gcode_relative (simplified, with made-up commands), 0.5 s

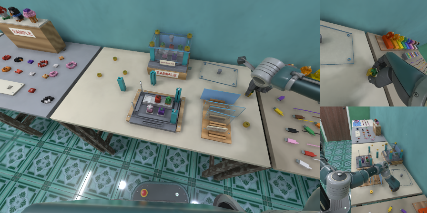R 555 -420 31, 0 0 -100, 59 -80 0, 9, tips 15 29 124, 16 63 125, 7 44 66, -10 41 58, -21 40 52. Base. Head 2 57. Camera 123 -3 542, 55 2 -84, 4 -100 0

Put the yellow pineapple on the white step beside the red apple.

G91 G1 X14.7 Y94.8 Z23.0 A-0.2 B0.0 C6.2 S0.0
M100 (middle) 0.1 1.1 -3.1
M100 (ring) 0.5 1.3 -1.1
M100 (little) -0.5 0.9 -0.7
